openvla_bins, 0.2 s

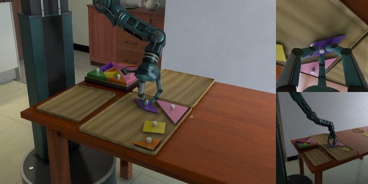R 34 31 1159, -4 91 40, 46 -34 82, 26, tips 0 -20 152, 19 11 152, -19 11 152. Base. Camera 530, 4 -91 -40

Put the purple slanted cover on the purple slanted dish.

128 131 129 128 128 128 30 128 131 128 125 126 128 130 127 128 128 128 128
